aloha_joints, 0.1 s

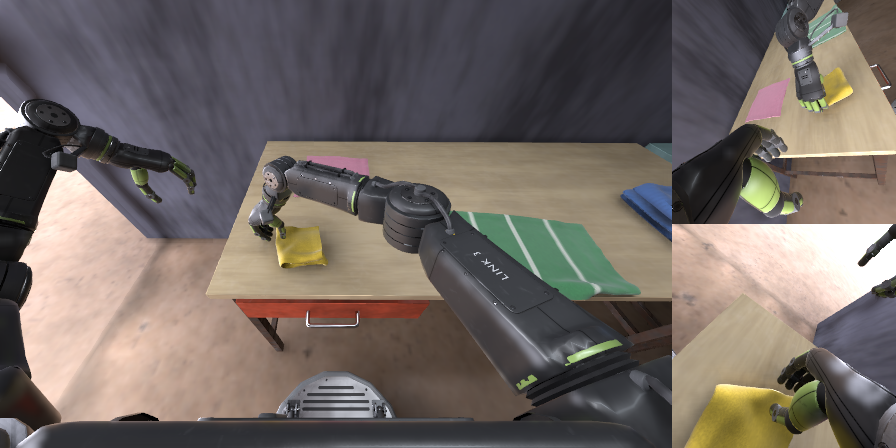R joints 81 -14 -93 45 94 -61 -28, 503 178 846, 1 -23 -97, 10 97 -23, 29, tips 15 25 124, 21 68 126, 4 68 125, -12 69 122, -28 70 109. L joints 65 55 -37 63 95 -92 -58, 537 416 977, 0 -1 -100, -49 87 0, 60, tips 15 -9 124, 21 -84 125, 4 -84 125, -13 -84 122, -28 -87 109. Torso joints 391. Base. Head 0 49. Camera 102 4 1357, 66 0 -75, 0 -100 0
[1.136, 0.966, -0.654, 1.092, 1.655, -1.603, -1.020, 0.63, 0.015, -0.009, 0.124, 0.021, -0.084, 0.125, 0.004, -0.084, 0.125, -0.013, -0.084, 0.122, -0.028, -0.087, 0.109, 1.408, -0.245, -1.622, 0.784, 1.634, -1.060, -0.496, 0.30, 0.015, 0.025, 0.124, 0.021, 0.068, 0.126, 0.004, 0.068, 0.125, -0.012, 0.069, 0.122, -0.028, 0.070, 0.109, 0.391, 0.000, 0.000, 0.000, 0.000, 0.850]

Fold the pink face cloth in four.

[1.134, 0.964, -0.672, 1.131, 1.639, -1.546, -0.927, 0.63, 0.015, -0.010, 0.124, 0.021, -0.085, 0.125, 0.004, -0.084, 0.125, -0.013, -0.085, 0.122, -0.028, -0.087, 0.109, 1.449, -0.212, -1.618, 0.839, 1.673, -1.048, -0.469, 0.30, 0.015, 0.025, 0.124, 0.021, 0.068, 0.126, 0.004, 0.069, 0.125, -0.012, 0.069, 0.122, -0.028, 0.070, 0.109, 0.392, 0.000, 0.000, 0.000, 0.000, 0.849]
